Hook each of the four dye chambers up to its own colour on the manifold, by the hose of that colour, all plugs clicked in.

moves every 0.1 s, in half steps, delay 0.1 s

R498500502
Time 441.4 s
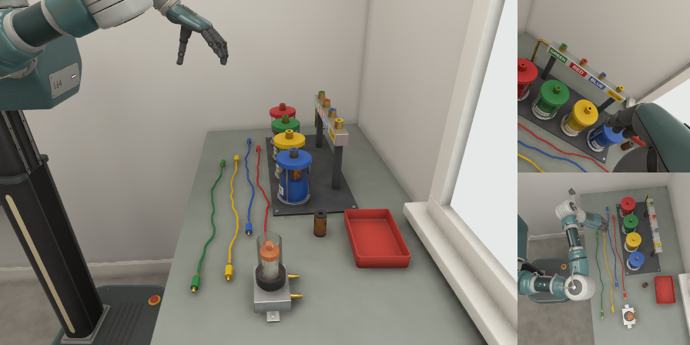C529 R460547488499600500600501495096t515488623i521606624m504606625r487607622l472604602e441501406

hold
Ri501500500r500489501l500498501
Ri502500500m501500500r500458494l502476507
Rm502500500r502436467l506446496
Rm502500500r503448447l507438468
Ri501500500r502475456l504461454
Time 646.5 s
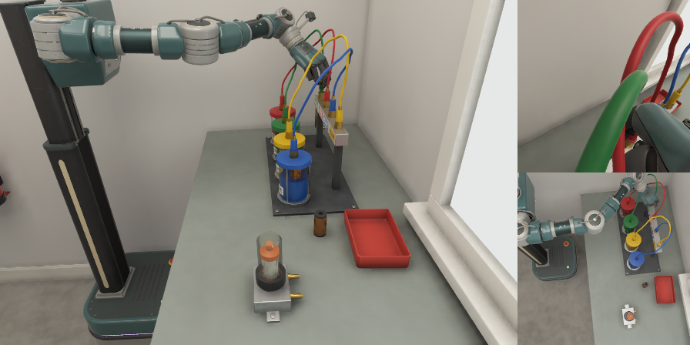C529 R547577530530594516551498414017t515531624i524563626m506563625r490540566l478539559e459534485

Rt500499500i500494500m500498500
Rt500501500i500499500m500499500
Rt501507498i499497499m500497499r500500499
Rt501514496i499496498m500496498r500500497l501500497
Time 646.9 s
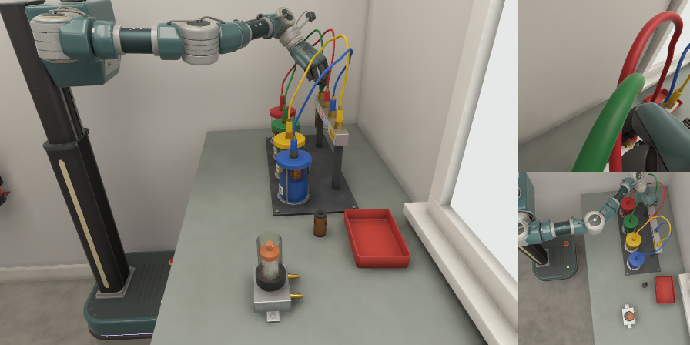C529 R547577530530594516551498414012t515531625i524558626m506560626r490540566l478539559e459534485

Rt501512497i499496498
Rt501511497i499495498m499495498r500500497
Ri499494498m499494498r500500497l501501497
Rt501511497
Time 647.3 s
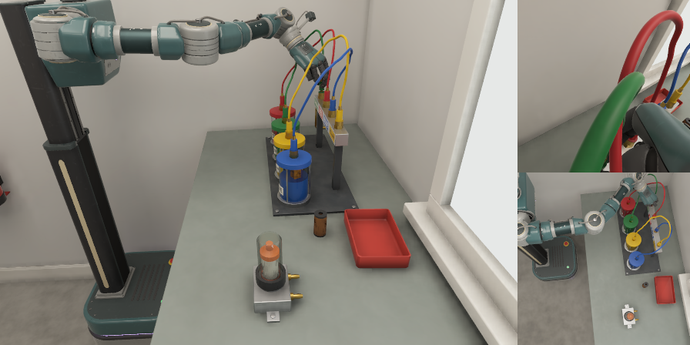C529 R546577531530594516551498414010t515534624i524558626m506560625r490540563l479539557e459534485

Rr500500497
Rt502514496i499493498m500493497r500501497l500500498
R498500504494500501500t502520492i498489496m500490495l500500498
R499504506490500499500t502521492m500489495r500501497
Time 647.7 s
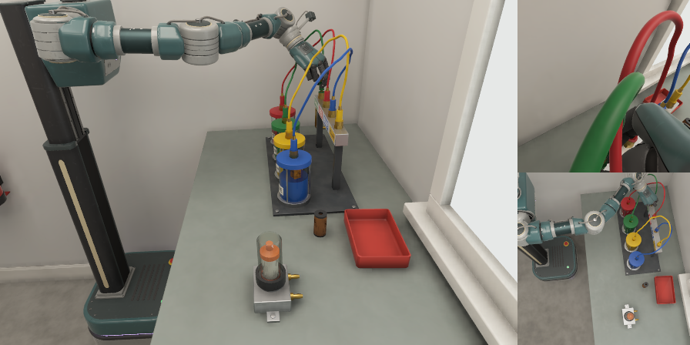C529 R547577531530594516551498414009t515534624i524558626m506559625r490540559l479540553e459534485

R497508506t502522492i498488496l500501498
R496512504t502523491i497487495m499487494r500501498
R496518504t503524490
R494524505r499501499l500501499
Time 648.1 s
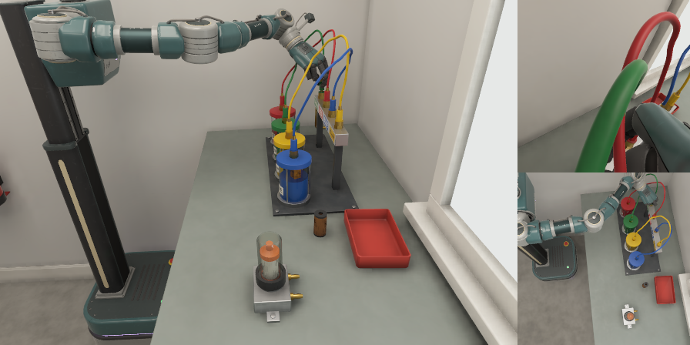C529 R547578531531594512551494414008t515535624i524557626m506559625r490541557l479541551e459534488

R494528505r499502499
R495532507m500486494
R495538507
R495542509
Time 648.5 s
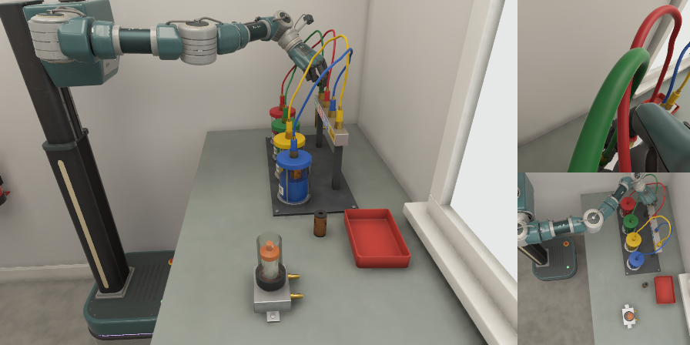C529 R546579531533594512551493414008t516537623i524558626m507560625r490543556l478542551e459535488

hold
hold
hold
hold
R494510503
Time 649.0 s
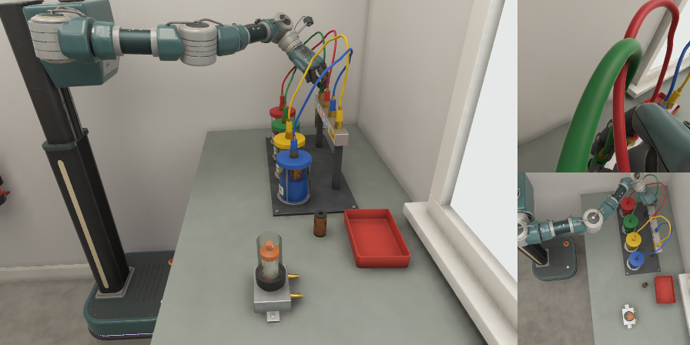C529 R546580531533594512551493414007t517538623i525559626m507561626r490543556l478542551e459536488

R496494500
R496490500
hold
R494496503
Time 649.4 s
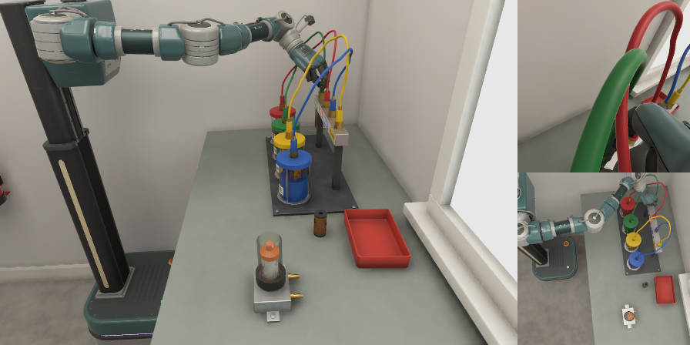C529 R546579531531594512551494414008t516537623i524559626m507561626r490543556l478542551e459535488

R494500503t501518493i498489496m499489495
Rt500506498i499496499m499496499
Rt500499500i500501500m500501500
Rt500498500i499501500
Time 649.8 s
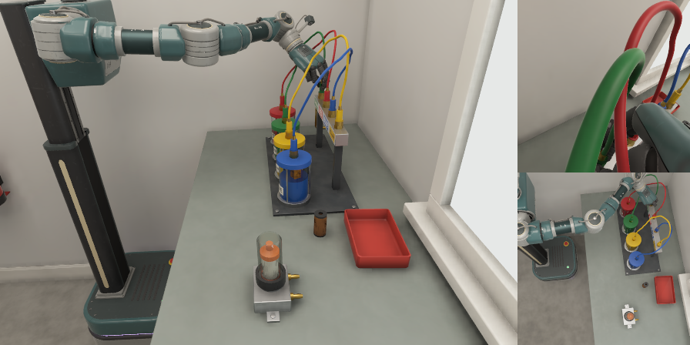C529 R546579531531594512551494414008t516537623i525559626m507561626r490543556l478542551e459535487

Rt500498500i499501500m501502500
Rt500498500i499502500m500502500
Rt500494500i499506499m500505499r500499501l500499501
Rt499495501r500499502
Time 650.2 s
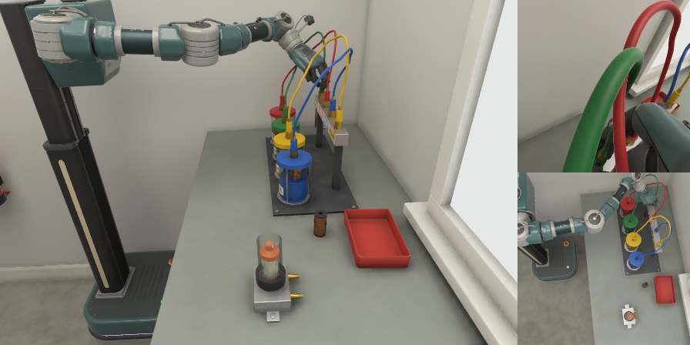C529 R546579531531594512551494414014t516534623i524563627m507564626r490543556l478542551e459535487

Rt499495501i499504498m499502499r500498506l500499504
Ri500500499r500499504l501499504
R494492501t500496500i500501500m499501500r501497504l501499506
R484454500t500491500i500507501m500507500r500499505
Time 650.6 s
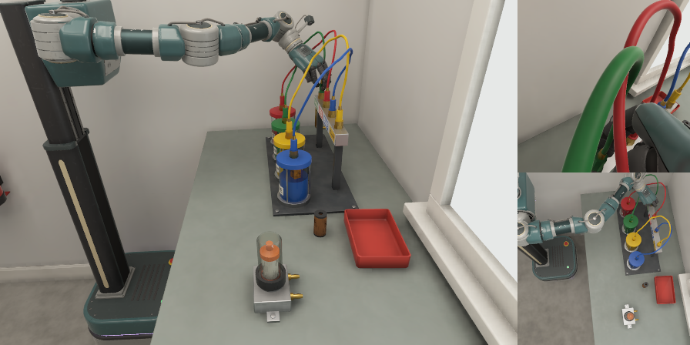C529 R546579531531594512551494414023t515529624i524567625m506567625r490541561l478540555e459535487

R470416497t500488500i500511500m500511500l501499504e505456473
R447412497i500509500m500509500l500500502
R430428499
R412452503r500500501
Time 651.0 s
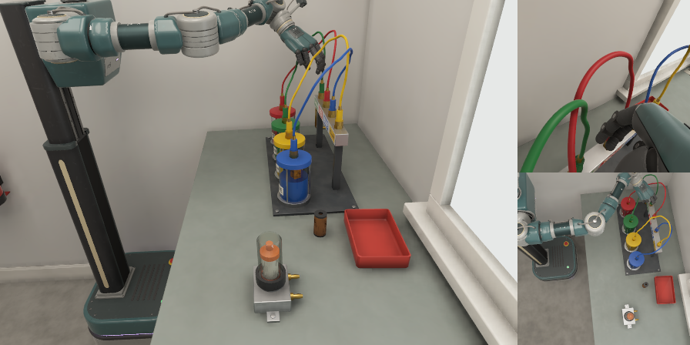C529 R538564530531594512551494414045t515517624i524577625m506577625r490540565l479539559e460529481

R398472504
R392482504
R390486505
R388488505
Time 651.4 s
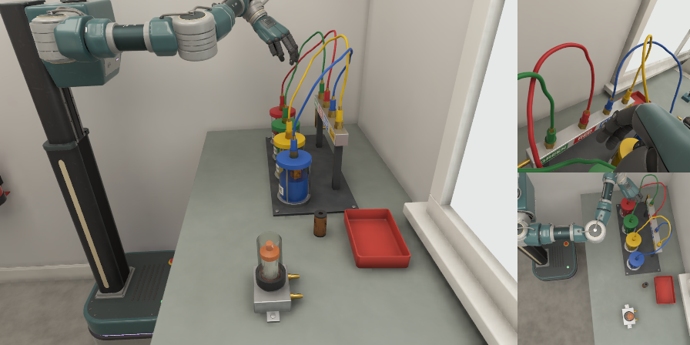C529 R517557531532594513551494414046t515516624i524578625m506578625r490540566l478539559e460528471

R388488505e488368475
R388486503e480362484
R394486502e480404496
R434494502e488454501
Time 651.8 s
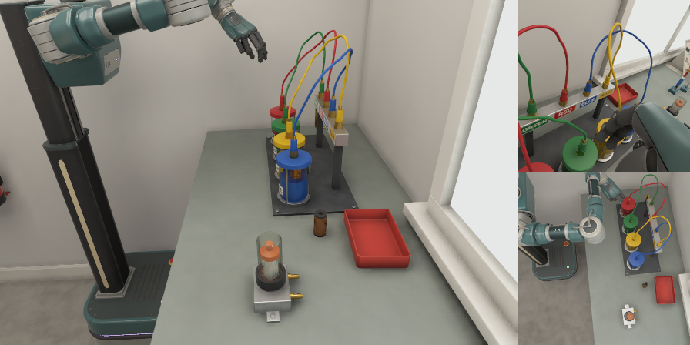C529 R493554531532594512551494414046t515516624i524578625m506578625r490540566l478539559e457509466

hold
R498502504
hold
hold
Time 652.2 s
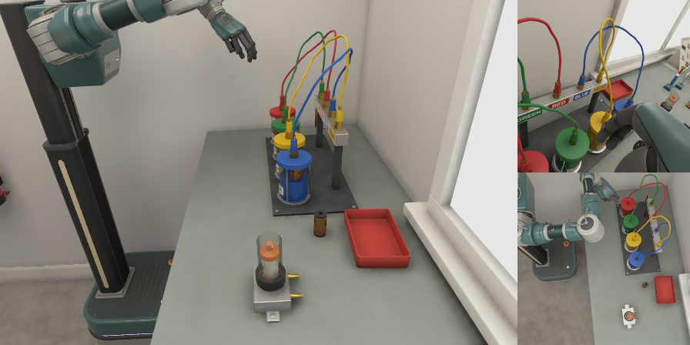C529 R488554531531594512551495414046t515516624i524578625m506578625r490540566l478539559e456503466

hold
hold
R496500504
hold
hold
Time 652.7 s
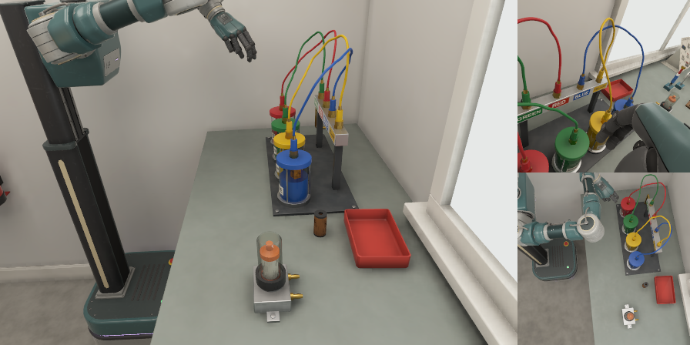C529 R488554531531594512551495414046t515516624i524578625m506578625r490540566l478539559e456503466

hold
hold
hold
hold
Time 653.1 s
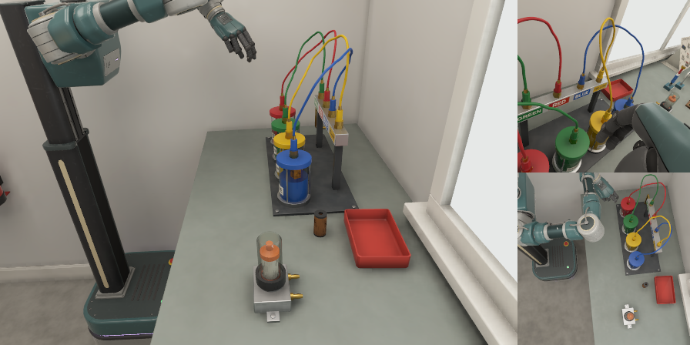C529 R487554531531594512551495414046t515516624i524578625m506578625r490540566l478539559e456503466

hold
hold
hold
hold
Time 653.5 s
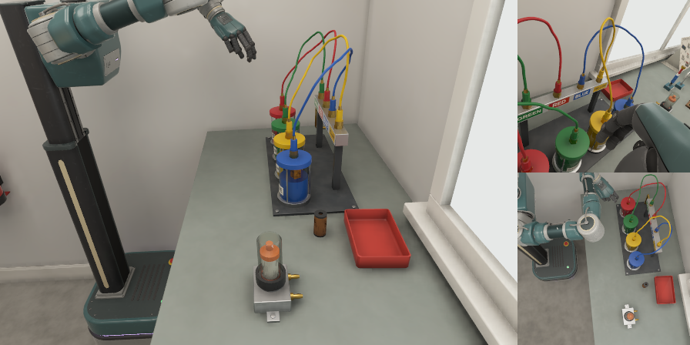C529 R487554531531594512551495414046t515516624i524578625m506578625r490540566l478539559e456503466

done
